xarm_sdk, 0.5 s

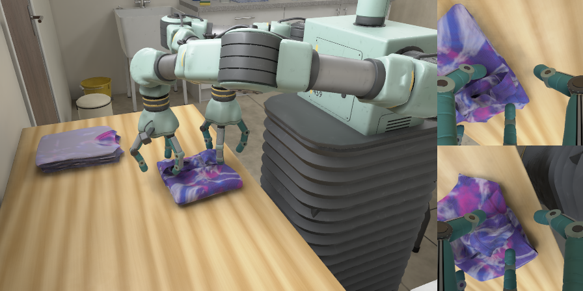R 341 -98 56, 0 0 -100, -50 87 0, 74, tips 0 -46 147, 39 23 147, -39 23 147. L 505 -97 56, 0 1 -100, 100 0 0, 74, tips 0 45 147, 39 -23 147, -40 -23 147. Base. Camera 637 631 509, -32 -81 -49, -93 36 0
right.set_servo_cartesian([341.1, -98.1, 55.5, -179.8, 0.1, -150.1])
right.set_gripper_position(445)
right.move_thumb(0.0, -45.6, 146.8)
right.move_index(38.8, 22.8, 146.8)
right.move_middle(-39.1, 22.6, 146.7)
left.set_servo_cartesian([504.5, -96.6, 55.8, -179.9, -0.4, 90.0])
left.set_gripper_position(444)
left.move_thumb(0.0, 44.7, 146.6)
left.move_index(38.8, -22.8, 146.6)
left.move_middle(-39.5, -22.8, 146.7)
base.move(0.0, 0.0, 0.0)

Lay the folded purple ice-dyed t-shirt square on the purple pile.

right.set_servo_cartesian([340.1, -91.8, 62.5, -164.3, -9.1, -151.3])
right.move_thumb(0.0, -45.8, 146.3)
right.move_index(39.4, 22.4, 146.5)
right.move_middle(-39.4, 22.9, 146.6)
left.set_servo_cartesian([506.5, -91.5, 61.0, -180.1, 18.3, 89.9])
left.set_gripper_position(443)
left.move_index(38.6, -22.8, 146.6)
left.move_middle(-39.9, -23.3, 146.1)
base.move(0.0, 0.1, 0.0)
